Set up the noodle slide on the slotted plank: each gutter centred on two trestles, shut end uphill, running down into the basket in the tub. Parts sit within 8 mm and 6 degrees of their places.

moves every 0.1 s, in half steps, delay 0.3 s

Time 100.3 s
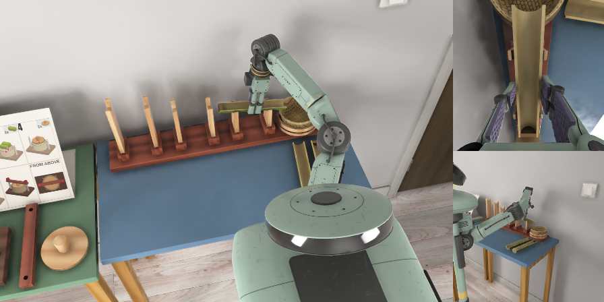C552 R514796531484599496518499402043e569763460

hold
hold
hold
hold
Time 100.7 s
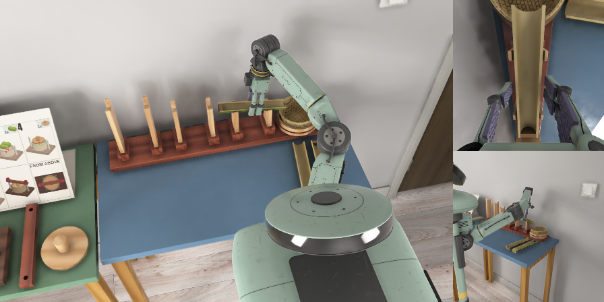C552 R514796531484599496518499402058e569763460

R500494500
R500486500
R502474497500496500500
R507468490500492500500
R520464475500482500500
R534470461500470500500
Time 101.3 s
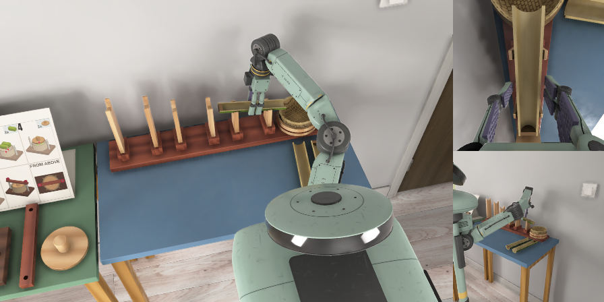C552 R514795531484599496518499402058e569763460

R548490448500458500500
R556514439500450500500
R559538432500444500500
R560552430499442502500
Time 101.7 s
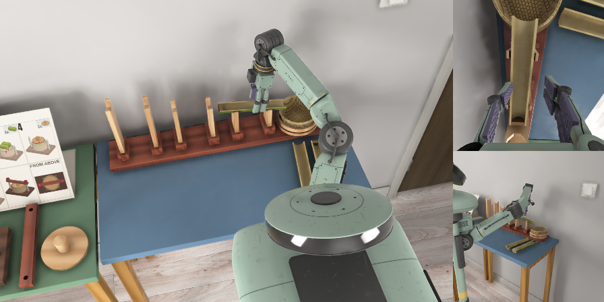C552 R518788527484599494530499405058e571760458

R560562430497442501500
R559564432497442501500
R559564432497442501500
R558562433499442502500e563536454
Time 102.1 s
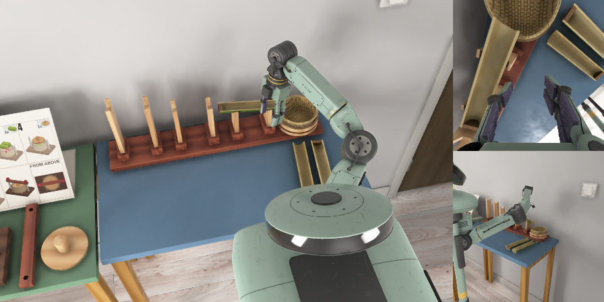C552 R530794513487599490563500423058e588763450

R556558437497444501500e555522448
R555554438497444501500e550520449
R552552441498444499500e544510447
R545546449500450500500e536508452
